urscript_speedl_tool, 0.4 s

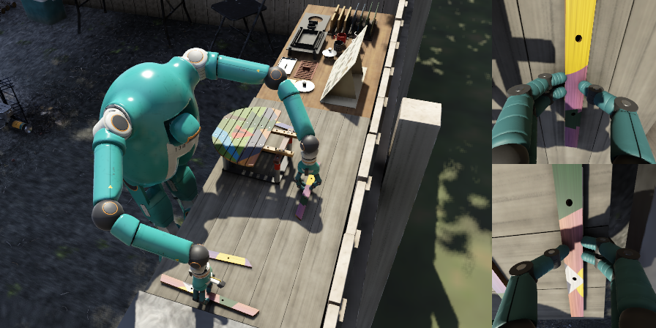R -170 1395 824, 3 100 4, -39 5 -92, 16, tips 0 -15 143, 12 18 145, -12 18 145. L 230 1394 1327, 4 100 -2, 94 -4 -33, 16, tips 0 15 143, 12 -18 145, -12 -18 145. Base. Camera 2134, -2 69 73, 100 2 0

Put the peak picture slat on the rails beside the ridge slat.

speedl(in_tool([0.003, -0.033, -0.098, 0.00, -0.01, -0.08]), a=5) # right
rq_move(254) # right
set_thumb([0.000, 0.000, 0.000]) # right
set_index([0.000, 0.000, 0.000]) # right
set_middle([0.000, 0.000, 0.000]) # right
speedl(in_tool([0.000, 0.009, -0.202, 0.00, 0.00, 0.00]), a=5) # left
rq_move(255) # left
set_thumb([0.000, -0.002, -0.003]) # left
set_index([0.000, -0.004, 0.002]) # left
set_middle([0.000, 0.000, 0.002]) # left
set_base([0.000, 0.000, 0.000])
